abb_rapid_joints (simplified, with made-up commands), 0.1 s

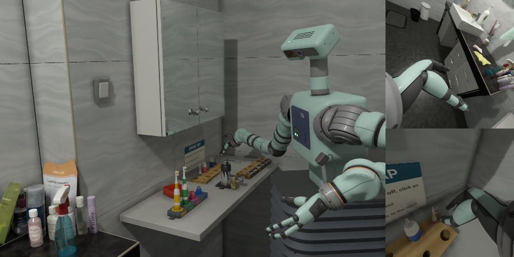R joints 4 36 61 66 40 -55 57, 290 -801 842, 61 -4 -79, -7 -100 0, 10, tips 12 23 105, 13 55 105, 6 36 62. L joints -58 56 49 132 97 -38 96, 295 455 1034, 64 -68 -37, -52 -73 45, 81, tips 13 10 103, 18 -89 104, 3 -89 105. Torso joints 276. Base. Camera 510 1225 1401, -3 -98 -19, -100 3 -3
T_ROB_R: MoveAbsJ [4.3,36.2,61.0,65.9,40.1,-54.9,56.9], v10, fine, tool0;
T_ROB_R: g_MoveTo 9.6;
T_ROB_R: Set_thumb [12.4,23.3,104.8];
T_ROB_R: Set_index [13.0,54.9,105.1];
T_ROB_R: Set_middle [5.5,36.2,62.1];
T_ROB_L: MoveAbsJ [-57.6,56.1,48.5,131.6,97.4,-38.1,95.6], v10, fine, tool0;
T_ROB_L: g_MoveTo 80.6;
T_ROB_L: Set_thumb [12.7,10.3,103.3];
T_ROB_L: Set_index [17.8,-89.0,104.3];
T_ROB_L: Set_middle [3.4,-89.5,105.3];
Set_torso [275.7];
Set_base [0.0,0.0,0.0];

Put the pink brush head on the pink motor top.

T_ROB_R: MoveAbsJ [4.9,36.1,61.0,65.1,38.5,-53.9,57.6], v40, fine, tool0;
T_ROB_R: Set_index [13.2,54.9,105.1];
Set_base [0.0,0.1,0.0];
